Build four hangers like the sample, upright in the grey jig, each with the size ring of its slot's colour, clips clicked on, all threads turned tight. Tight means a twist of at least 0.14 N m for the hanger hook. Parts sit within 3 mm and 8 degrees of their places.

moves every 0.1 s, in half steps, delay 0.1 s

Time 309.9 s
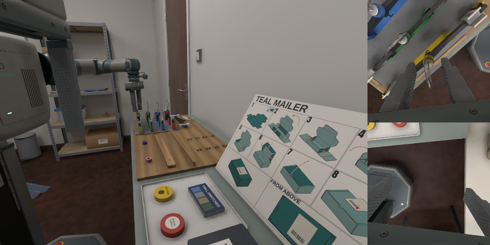C517 R459521297500600500506500400128e393431249 L426559515501600500468500405045e351491556

hold
L498498498500492500500
L500498498500456500500
L500498498500416500500
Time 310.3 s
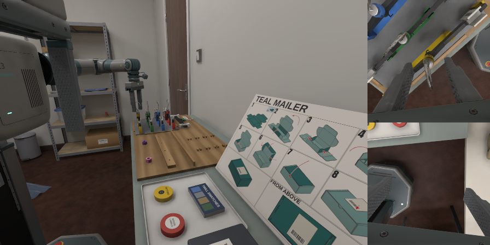C517 R459521297500600500506500400128e393431249 L426559516500600500470500405056e351491556

L498498498500384500500
L498498498500370500500
L498498498500366500500
L498498500500366500500
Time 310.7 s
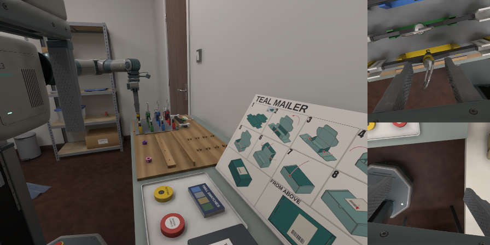C517 R459521297500600500506500400128e393431249 L426559515500600500533500406056e351491556

L498498500498366500500
L498498498498366500500
L498498498500364500500
L498498498500364500500
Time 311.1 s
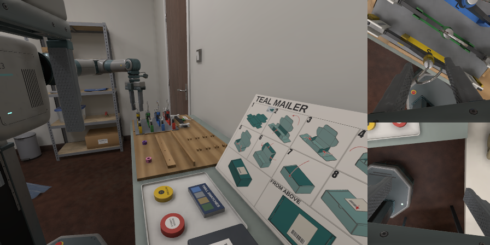C517 R459521297500600500506500400128e393431249 L426559515500600500590500456056e352491556

L498498498500366500500
L500498498500366498500
L500498500500366498500
L498498500500366500500
